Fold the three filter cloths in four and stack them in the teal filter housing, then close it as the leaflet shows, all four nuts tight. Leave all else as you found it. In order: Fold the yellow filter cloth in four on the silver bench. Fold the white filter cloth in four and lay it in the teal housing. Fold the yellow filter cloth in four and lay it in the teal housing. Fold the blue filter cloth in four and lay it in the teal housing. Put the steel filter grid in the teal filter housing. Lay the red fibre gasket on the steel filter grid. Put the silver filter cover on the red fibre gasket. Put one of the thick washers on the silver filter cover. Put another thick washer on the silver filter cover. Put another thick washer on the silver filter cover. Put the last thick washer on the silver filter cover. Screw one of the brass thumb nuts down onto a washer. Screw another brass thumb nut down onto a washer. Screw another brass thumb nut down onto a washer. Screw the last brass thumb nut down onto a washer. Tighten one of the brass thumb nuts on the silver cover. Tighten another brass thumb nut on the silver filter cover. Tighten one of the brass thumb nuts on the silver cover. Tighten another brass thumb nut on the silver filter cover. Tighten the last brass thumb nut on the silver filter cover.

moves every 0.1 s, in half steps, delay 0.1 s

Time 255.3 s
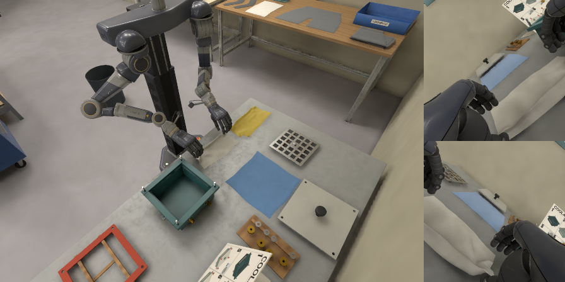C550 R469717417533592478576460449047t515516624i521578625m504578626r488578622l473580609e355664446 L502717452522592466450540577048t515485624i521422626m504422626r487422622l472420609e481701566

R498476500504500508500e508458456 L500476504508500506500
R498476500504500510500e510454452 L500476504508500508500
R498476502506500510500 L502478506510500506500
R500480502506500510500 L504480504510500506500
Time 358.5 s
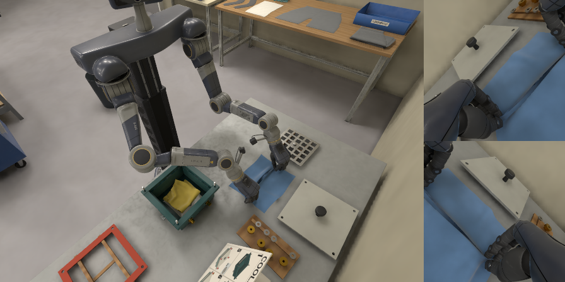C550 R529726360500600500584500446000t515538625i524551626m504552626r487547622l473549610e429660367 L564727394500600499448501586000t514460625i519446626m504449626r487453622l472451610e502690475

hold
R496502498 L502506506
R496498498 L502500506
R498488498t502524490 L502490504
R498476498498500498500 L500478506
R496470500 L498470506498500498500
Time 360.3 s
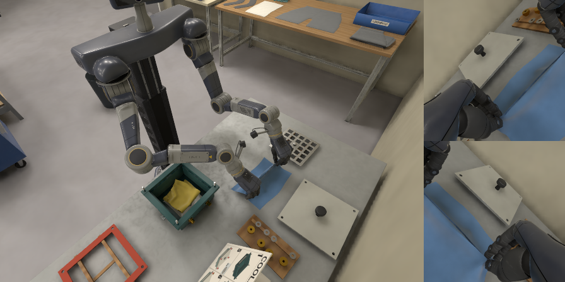C550 R529715360502600499584498446000t515539625i524551626m504553626r487547622l473549610e427656364 L564716395501600499448501586000t514460625i519446626m504449626r487453622l472451610e503689474

R498472502 L502470504498498498500
R500466502498498498500 L502464506498498498500
R500462502498498498500 L502462506498498498500
R502462504498498496500 L504460508496498498500
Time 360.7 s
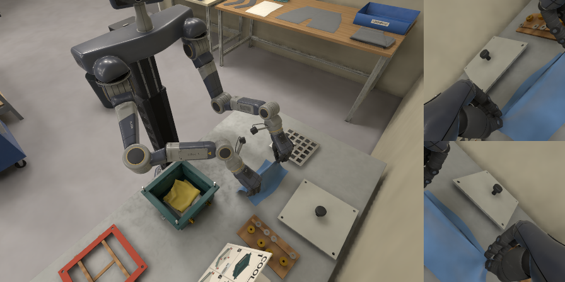C550 R529709360503600498584496446000t515539625i524551626m504553626r487547622l473549610e427654363 L565710395502600497448504585000t514460625i519446626m504449626r487453622l472451610e504689473

R504462504498498496500 L504460508496498498500
R504462504496498496500 L504464510496500498500
R504464506496498496500e504482494 L506464510496500496500
R506466508498500496500 L508464512496498496500
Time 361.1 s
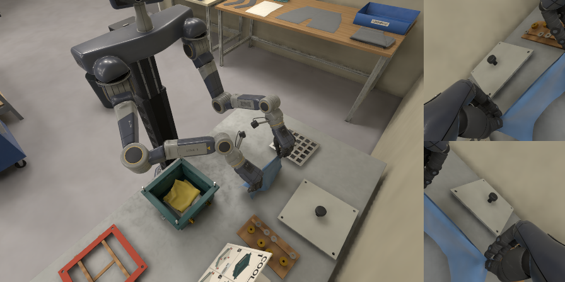C550 R530702360506600496585493448000t515539625i524551626m504553626r487547622l473549610e427652362 L565703396503600494447506585000t514460625i519446626m504449626r487453622l472451610e505688473

R510466510498500494500 L511464516496498496500
R512468512496498494500 L513468518494498496500
R512472512496498494500 L513472516494498496500
R510478510 L511478514
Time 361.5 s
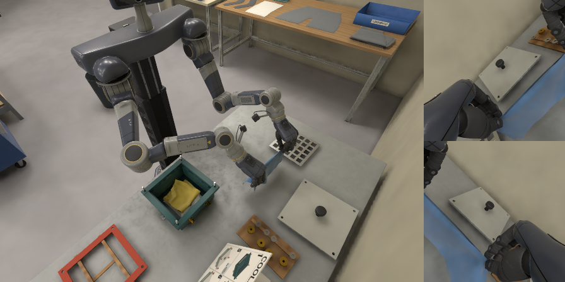C550 R533694362510599494585488449000t515539625i524551626m504553626r487547622l473549610e428649361 L568695398506599490446512583000t514460625i519446626m504449626r487453622l472451610e506688473

R506484508498498498500 L508484512498498498500
hold
R498498502500500498500
R498498500
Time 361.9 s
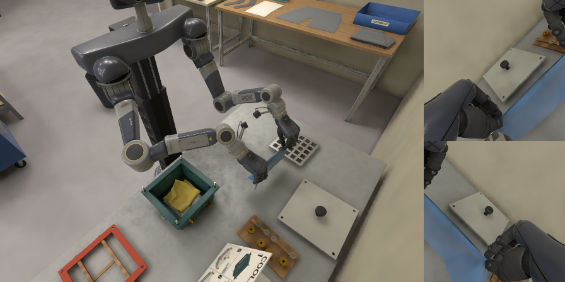C550 R535692363512599493585486449000t515539625i524551626m504553626r487547622l473549610e429648361 L569692399507599488446514583000t514460625i519446626m504449626r487453622l472451610e507687473

hold
hold
hold
hold
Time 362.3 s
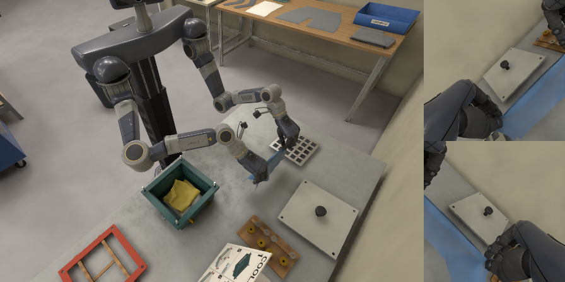C550 R535692363512599493585486449000t515539625i524551626m504553626r487547622l473549610e429648361 L569692399507599488445514583000t514460625i519446626m504449626r487453622l472451610e507687473

hold
hold
hold
hold
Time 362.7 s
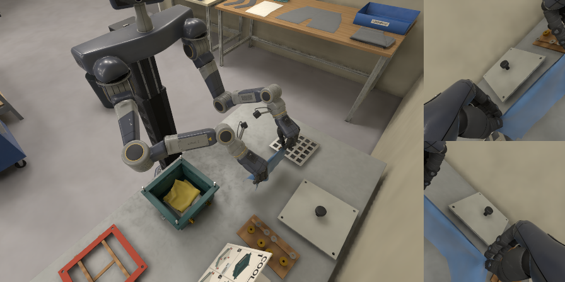C550 R535692363512599493585486449000t515539625i524551626m504553626r487547622l473549610e429648361 L569692399507599488445514583000t514460625i519446626m504449626r487453622l472451610e507687473

hold
R490500506 L492498508
R482500511 L484498513
R475498517e486498495 L477496519
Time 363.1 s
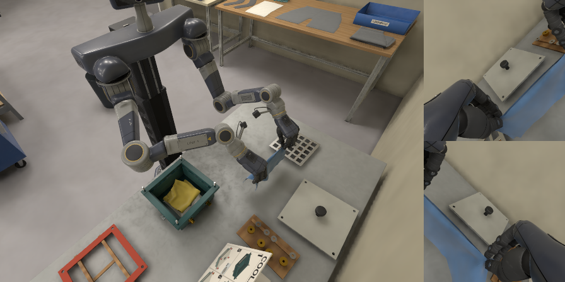C550 R534692364512599493585486449000t515539625i524551626m504553626r487547622l473549610e429648361 L569692400507599488445514583000t514460625i519446626m504449626r487453622l472451610e507688473

R469496523 L471496525
R463498525 L465498529
R459500530 L461498532
R459498530 L461498532
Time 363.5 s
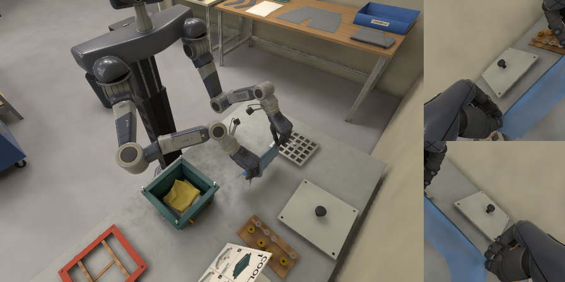C550 R527691369512599493585486449000t515539625i524551626m504553626r487547622l473549610e424649360 L562692405508599488445514583000t514460625i519446626m504449626r487453622l472451610e503691477

R459498532e480506497 L461500534
R459500532e478502495 L461500534
R459500532 L461500534
R461500532 L461500536
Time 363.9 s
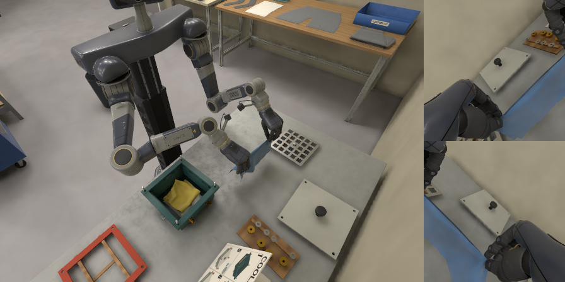C550 R519691376513599493585486449000t515539625i524551626m504553626r487547622l473549610e419651359 L554692412508599488445514583000t514460625i519446626m504449626r487453622l472451610e498695482

R461500534 L463500535
R459500538 L461500538
R458500540e486504499 L460500542
R456502542e488504500 L458500546
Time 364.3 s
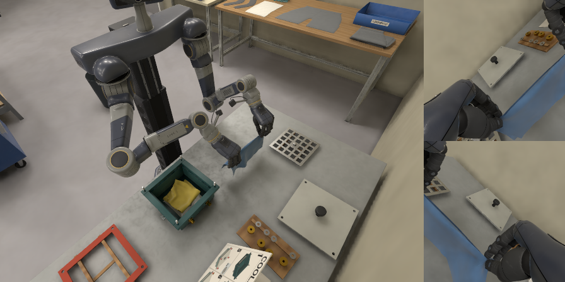C550 R511691383513599493585486449000t515539625i524551626m504553626r487547622l473549610e415653359 L546692419508599488445514583000t514460625i519446626m504449626r487453622l472451610e492698487

R454502544e488508502 L456500546
R456502542e488510502 L456502544
R459502538e492510502 L460504542
R469502529e494508502 L469504533
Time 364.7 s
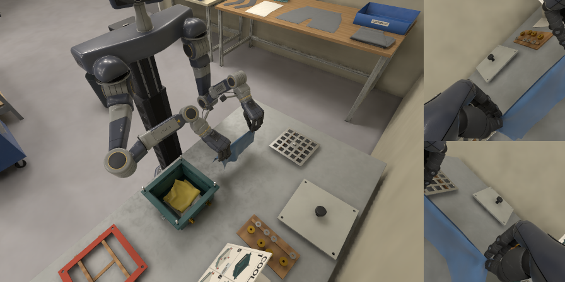C550 R503692391513599493585486449000t515539625i524551626m504553626r487547622l473549610e412655360 L537692427508599488445514583000t514460625i519446626m504449626r487453622l472451610e485700495

R477508521 L479506523
R488522508500500504500 L490522510504500502500
R500536498502500508500 L502536502506500504500
R512536490504500508500 L512536492506500504500
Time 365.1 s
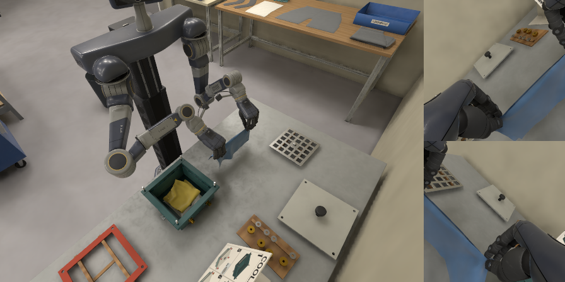C550 R498695396511599493585487449000t515539625i524551626m504553626r487547622l473549610e411657360 L532696432507599490445512583000t514460625i519446626m504449626r487453622l472451610e480701500

R519530481504500506500 L521532483506500504500
R527524473504500506500e508494498 L529526475506500504500
R535522467e514490497 L535520471504500502500
R535522467502500504500 L535520471504500502500
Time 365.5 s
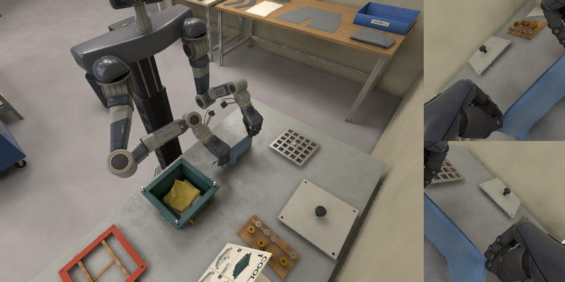C550 R503702391506600497585493449000t515539625i524551626m504553626r487547622l473549610e412658361 L537702427503600494445507583000t514460625i519446626m504449626r487453622l472451610e482701498

R531524469502500506500 L533524473504500502500
R529526471502500506500 L531526475504500502500
R529528473502500504500 L529528475506500502500
R529528473504500504500 L529530475506500504500
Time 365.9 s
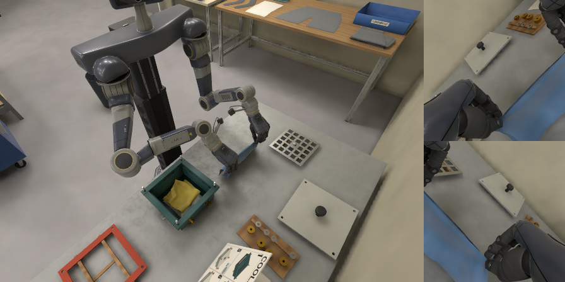C550 R509707385502600498586498449000t515539625i524551626m504553626r487547622l473549610e415658361 L544708421501600498445503584000t514460625i519446626m504449626r487453622l472451610e487700492

R527530473504500506500 L529530475504500504500
R527530473502500506500e522496503 L529530477504500502500
R527528473502500504500e524494503 L529528477506500502500
R529526473502500504500 L529526475506500502500
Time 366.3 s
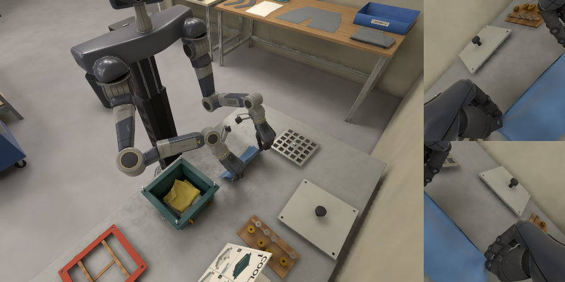C550 R515713380498600501586502448000t515539625i524551626m504553626r487547622l473549610e420658362 L549714415499600501446498584000t514460625i519446626m504449626r487453622l472451610e491698488

R529526473502500504500 L531526475504498502500
R529526471502500504500 L531526475504498502500
R529524471502500504500 L529526475504500502500
R527522473502500504500 L527524477504500502500
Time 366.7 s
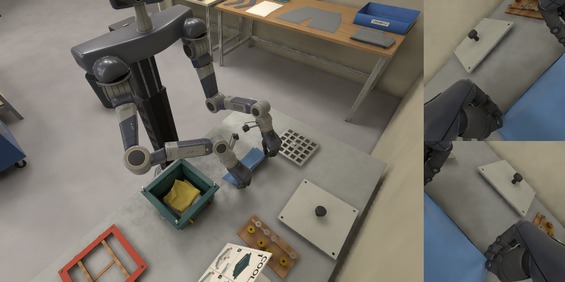C550 R522720373494600504585507449000t515539625i524551626m504553626r487547622l473549610e425658364 L556720409496600506445493583000t514460625i519446626m504449626r487453622l472451610e496695482

R525520475502500504500 L525520479504500502500
R519514479 L521514483
R511510486500500500500 L516508489
R506504494 L506504498500500500500
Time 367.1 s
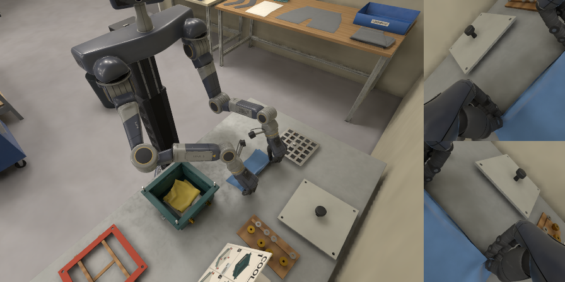C550 R527724368491599505585510449000t515539625i524551626m504553626r487547622l473549610e431658366 L561725404494599508446490583000t514460625i519446626m504449626r487453622l472451610e501692478

R500500498500500500500 L502500502
hold
hold
hold
R500496496t502521491i496488495m500494496r500501500l499501500e506490498 L502496502t503478491i501516494m500506497r500499500l500498500
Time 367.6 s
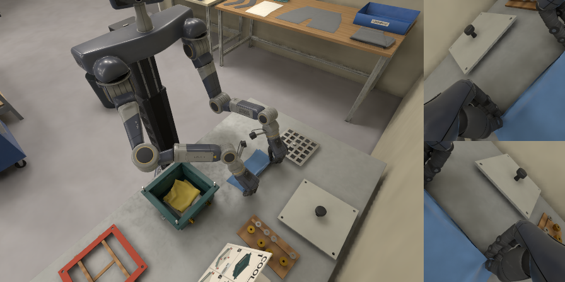C550 R527725368491599505585510449000t515539625i524551626m504553626r487547622l473549610e432658367 L562725404494599508446490583000t514460625i519446626m504449626r487453622l472451610e502692477

R502492496t501507497i498500499m500504499r500509501l498509501 L502492500t502493496i502503498m500495499r499490501l498492501
R502486496t500487500i498517501m500517500r499526502l498523501 L504488498t501514499i501485500m500483500r499480501l498480501
R504484496t501477500i499525500m500520500r500525501l500524500 L504484498t499524500i499478500m500475500r500470501l500477500
R504480498t500475500i499522499m500516499r501516499l502520499 L502480500t499526500i498480499m500479500r501479499l501481499
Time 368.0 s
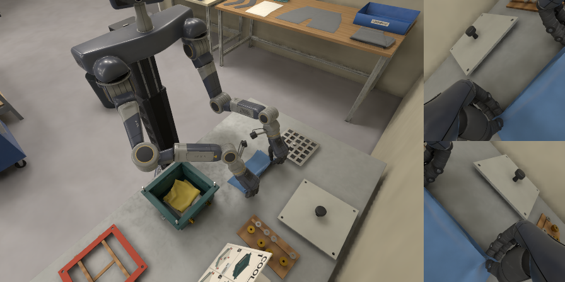C550 R528723367491599505585510449012t515535624i522561626m504563626r486564624l470564611e432656366 L563723403494599508446490583011t516464624i522439626m504438626r486438623l470438611e502691476

R500478500t500486500m500511500r501509498l502511499 L500478500t499515500i499487499
R498476500500500498500m500506500l501506499 L500478500498500498500t500505500i500495499m500497500l501492499
R500478500498500496500i500501500r500504499 L500478502r500499500
R498478500498500496500t500501500 L500478502498500498500l501497500
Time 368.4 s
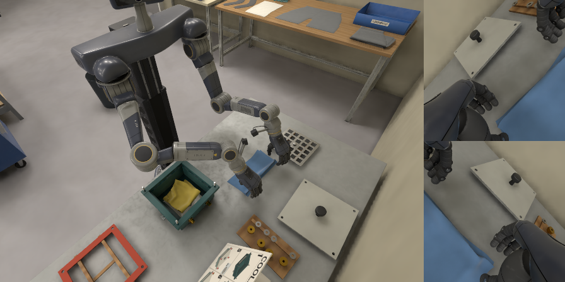C550 R528718366492600505585509449048t515515624i521578625m504577626r487577622l473580609e432655365 L563719403495600508446491583048t515485624i521422625m504422626r487422621l472421609e503690475

R498478500498500496500t500501500 L500476502496500496500
R498478500496500494500 L500478504494500496500
R496478502496500494500 L500478504494500496500
R494478500496500492500 L500478504492500496500
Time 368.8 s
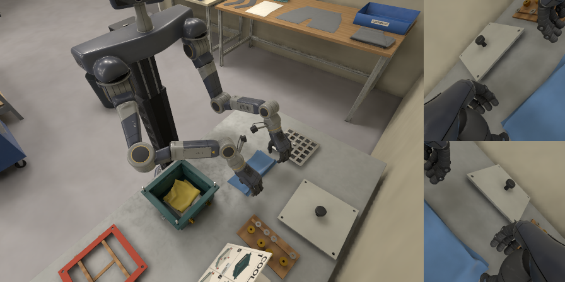C550 R528714366496600502586505449047t515516624i521578625m504578625r487578621l473580609e430654364 L564714403497600504445495584047t515485625i521422625m504422626r487422622l472420609e503690476

R496476500496500492500 L498478504492500494500
R496478502496500492500e490492492 L498478504492500494500
R496482500496500492500 L498480504492500494500
R496486500496500494500 L500486504494500496500
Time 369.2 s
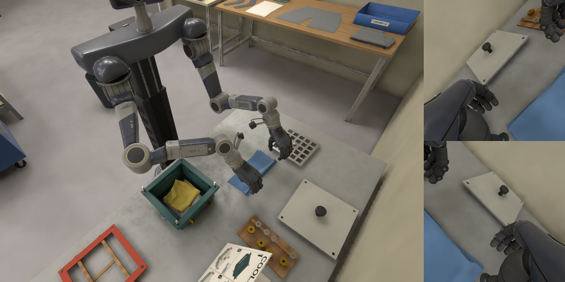C550 R528709366502600499586498448047t515516624i521578625m504578625r487578621l473580609e427653362 L564710403501600498445502584047t515485625i521422625m504422626r487422622l472420609e502691477

R496488502498500496500 L500490502496500498500
R498494500 L500494502
hold
hold
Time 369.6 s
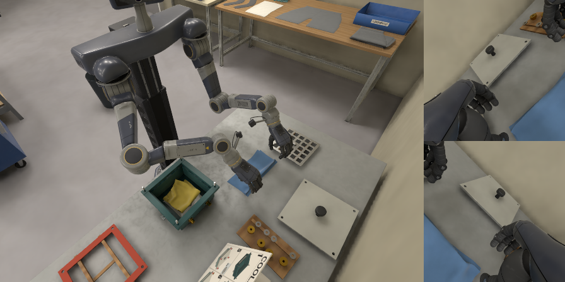C550 R528708365504600498586495448047t515516624i521578625m504578625r487578621l473580609e426653362 L564708404503600496445505584047t515485625i521422625m504422626r487422622l472420609e502692478

hold
R488486496498500498500t500496500i500504500m500504500r500504500l500504500 L496496502500504500500t500504500i500496500m500496500r500496500l500496500
R476470491 L492494502500510500500
R465454483 L490492502500516500500
R455442478500502500500e459474482 L488490500500520500500
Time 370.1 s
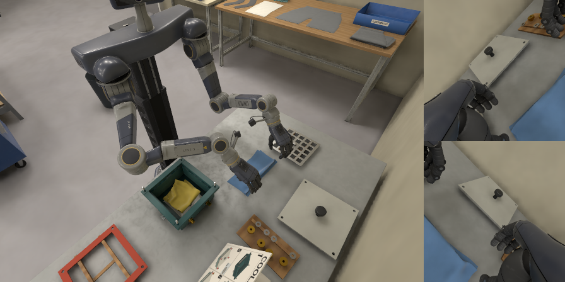C550 R525705364505600497586494449052t515513624i521581625m504581625r487581621l472583609e423652361 L564708404502600496448505585053t515487625i521419625m504420626r487419622l472416610e502692478

R445434470500504500500e451468480 L486488501500522500500
R441432468e443468480 L486488501500524500500
R437434468500502500500e441470484 L484490501500526500500
R435438467500502500500e437470488 L484492501502526500500
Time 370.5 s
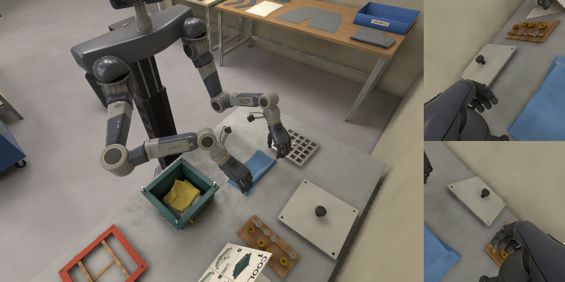C550 R516693359505600496585494447055t515512624i521582625m504582625r487582621l472584609e412646356 L561706403502600496461505592055t515488625i521419625m504419626r487418622l472416609e504691478

R435448467500504500500 L484494499502526500500
R433458465500504500500 L484496499500526502500
R431466465 L482496499500526500500
R429476465500502500500e430490507 L482498497500526500500
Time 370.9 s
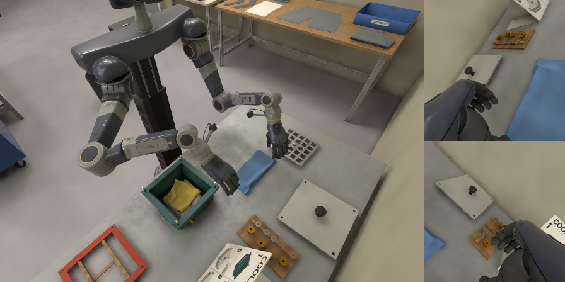C550 R502681351506600496583493445055t515512624i521582625m504582625r487582621l472584609e397641355 L558704403501600496480504598055t515488625i521419625m504419626r487418622l472416609e506690477

R428482463500504500500 L480500495502528500500
R426484461500504500500 L480500493502530500500
R424486459500504500500 L478502491500530500500
R422488459500504500500e433498525 L476504491500530500500
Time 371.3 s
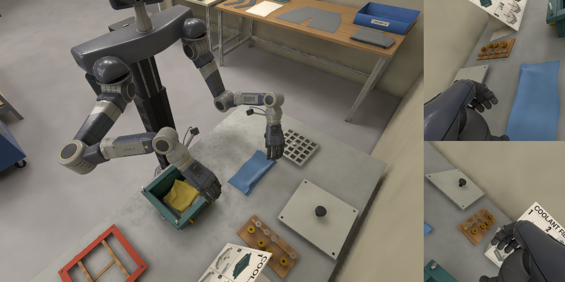C550 R484675342506600496582492443055t515512624i521582625m504582625r487582621l472584609e381640358 L553704401500600497504503600055t515488625i521419625m504419626r487418622l472416609e508688476

R420486459500504500500e433498529 L474504489502530500500
R418486457498504500500e441500530 L474504489502530500500
R418490457e445504532 L474506489500532500500
R418490455500504500500e447504534 L473508487500530500500
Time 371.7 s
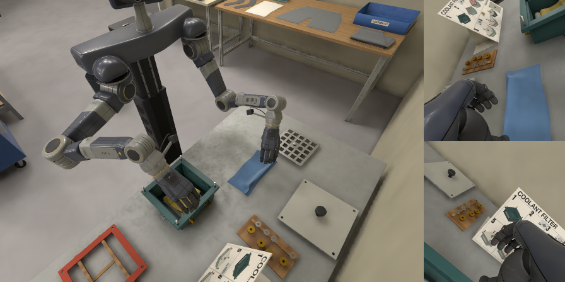C550 R469673333507600495580492441055t515512624i521582625m504582625r487582621l472584609e366641364 L548705399500600498524502597055t515488625i521419625m504419626r487418622l472416609e510686474

R416490455500504500500e453504534 L476510489502528500500
R416492457500504500500e457504534 L478508489502528500500
R416492457500504500500e465508531 L478510491500526500500
R416492459500506500500e469502529 L480510491500522500500
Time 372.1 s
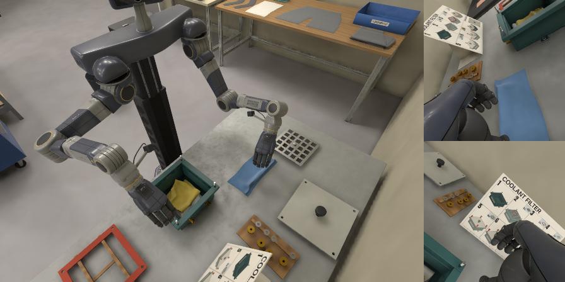C550 R448671322507600495579491439055t515512624i521582625m504582625r487582621l472584609e355642373 L542708396500600500548500588055t515488625i521419625m504419626r487418622l472416609e512683471

R416496459e471504529 L482512493500520500500
R416496459498504500500e477504525 L484512495500518500500
R416496461500506500500e481506523 L488514496500514500500
R416496461e485502519 L492518496500512500500
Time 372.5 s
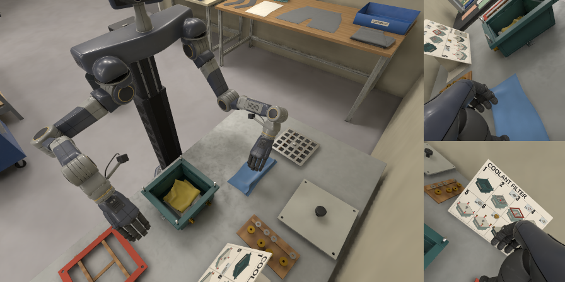C550 R430670312507600494576491436055t515512624i521582625m504582625r487582621l472584609e349643379 L538711393500600500561500579055t515488625i521419625m504419626r487418622l472416609e512682469

R418498463500504500500 L494526498500510500500
R419500465500506502500 L494534500500508500500
R423498469500506502500 L494538500500506500500
R433498473498504500500e494498506 L496536500500504500500
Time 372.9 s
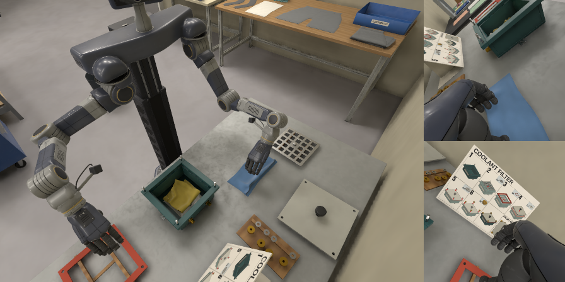C550 R411670303507600495574491433055t515512624i521582625m504582625r487582621l472584609e346644383 L537716392500600500567500574055t515488625i521419625m504419626r487418622l472416609e512681468

R447498480498504500500e496494502 L498530502498504500500
R461498486e498494500 L498520504
R482496495 L500510504
R494496500
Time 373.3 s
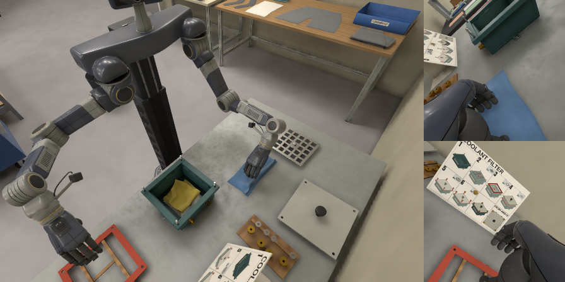C550 R399670298506600494572491431055t515512624i521582625m504582625r487582621l472584609e344643385 L536723392500600500569500572055t515488625i521419625m504419626r487418622l472416609e512682469

hold
L500498502
L500500502
L498506502
L498512502
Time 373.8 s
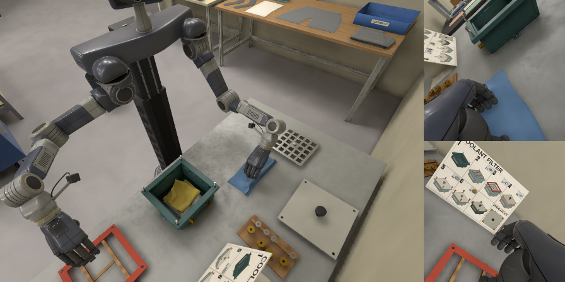C550 R398670298506600494572491431055t515512624i521582625m504582625r487582621l472584609e344643385 L536724392500600500569500572055t515488625i521419625m504419626r487418622l472416609e512682469

L498514500
L498512500
L498506502
L500504504
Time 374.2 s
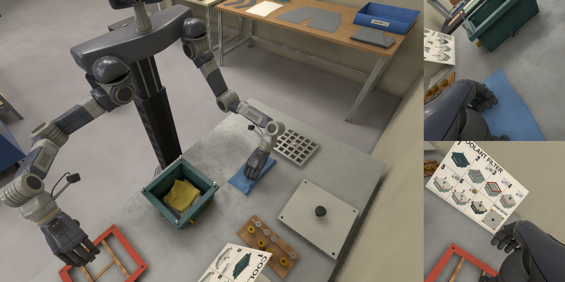C550 R398670298506600494572491431055t515512624i521582625m504582625r487582621l472584609e344643385 L536727392500600500569500572055t515488625i521419625m504419626r487418622l472416609e511682468

L500504504m500499500
L500506504
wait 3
L500508504t500495500i500505500m500505500r500505500l500504500
hold
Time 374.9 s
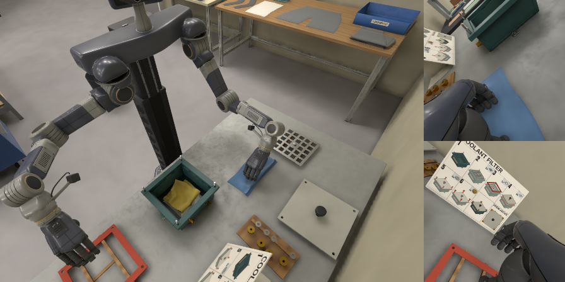C550 R398670298506600494572491431055t515512624i521582625m504582625r487582621l472584609e344643385 L536727392500600499569500572055t515488625i521419625m504419625r487418622l472416609e511682469

Li500505500m500505500r500505500l500504500
Lt501495500i500505500m500505500r500505500l500504500
Li500505500m500505500r500505500
Lt501495500i500505500m500505500r500505500l500504500
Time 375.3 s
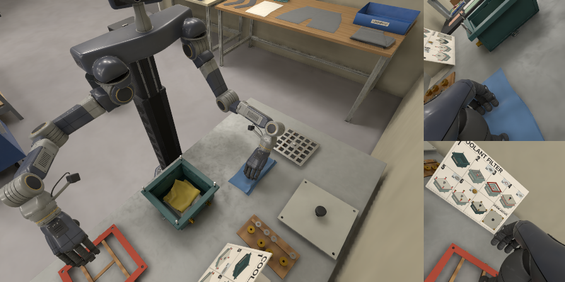C550 R398670298506600494572491431055t515512624i521582625m504582625r487582621l472584609e344643385 L536727391500600499569500572045t515485625i521424625m504425625r487425622l472422610e511682468

Lt500495500i500505500m500504500r500505500l500504500
Lt500495500i500504500m500504500r500505500l500504500
Lt500495500i500504500m500504500r500505500l500504500
Lt501495500i500504500m500504500r500505500l500505500
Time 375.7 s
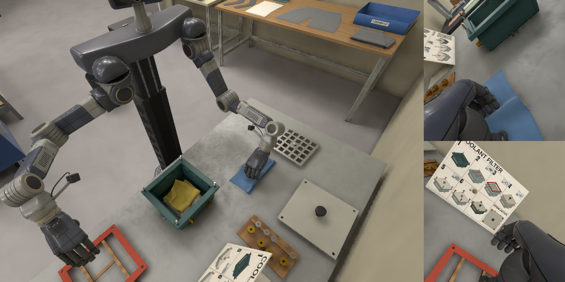C550 R398670298506600494572491431055t515512624i521582625m504582625r487582621l472584609e344643385 L536727391500600499569500572036t514481625i521430625m504431625r487431622l472427610e511682468

Lt501494500i500504500m500504500r500505500l500505500
Lt501494500i500504500m500504500r500505500l500505500
Lt501494500i500504500m500504500r500505500l500506500
L498506504t500494499i500504500m500504500r500505500l500506500
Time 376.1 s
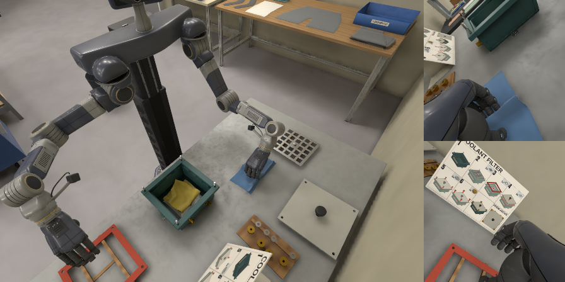C550 R398670298506600494572491431055t515512624i521582625m504582625r487582621l472584609e344643385 L536727391500600499569500572027t515476625i521434625m504436625r487438622l472433610e511682468

Lt500494499i500504500m500504500r500505500l501506500
L498508504t500494500i500504500m500504500r500506500l501506500
Li500504500m500504500r500506500l500506500
Lt501496500i500504500m500504500r500506500l500506500
